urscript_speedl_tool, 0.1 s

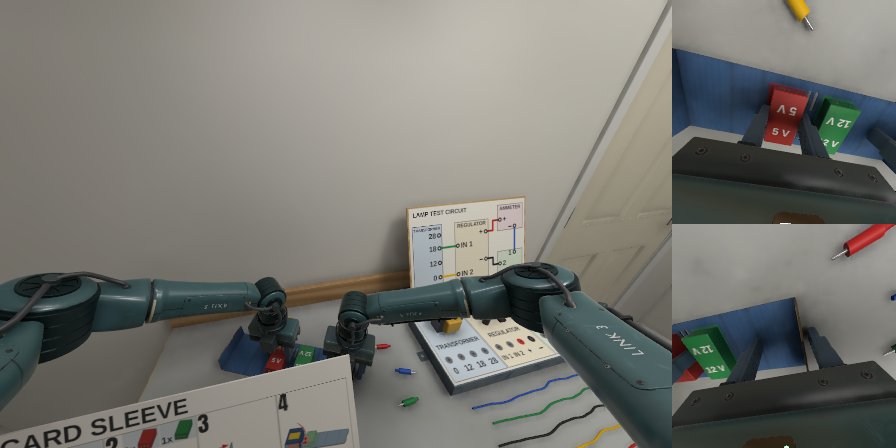R 22 576 323, -8 100 1, 98 8 -19, 63. L -147 571 357, -1 100 0, 98 1 -19, 39. Base. Camera 592, 0 47 88, 100 0 0

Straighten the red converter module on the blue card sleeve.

speedl(in_tool([0.000, 0.000, 0.000, 0.00, 0.00, 0.00]), a=5) # right
rq_move(109) # right
speedl(in_tool([-0.004, -0.023, -0.022, 0.00, 0.00, 0.00]), a=5) # left
rq_move(185) # left
set_base([0.000, 0.000, 0.00])
